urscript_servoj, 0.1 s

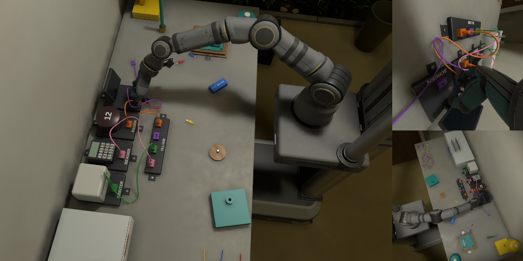R joints 25 62 36 60 3 37 -126, 697 12 61, 66 -17 -73, -4 97 -25, 2, tips 15 29 90, 17 48 92, 5 38 53. Torso joints 541. Base. Camera 437 622 1047, 2 -44 -90, -99 -12 4
servoj([0.4312, 1.0746, 0.6344, 1.0408, 0.0595, 0.6452, -2.2039])
rq_move(249)
set_thumb([0.015, 0.029, 0.090])
set_index([0.017, 0.048, 0.092])
set_middle([0.005, 0.038, 0.053])
set_torso([0.541])
set_base([0.000, 0.000, 0.0000])

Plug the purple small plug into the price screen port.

servoj([0.4239, 1.0851, 0.6292, 1.0194, 0.0590, 0.6657, -2.1965])
rq_move(255)
set_thumb([0.016, 0.037, 0.086])
set_index([0.017, 0.040, 0.087])
set_base([0.000, 0.000, 0.0001])
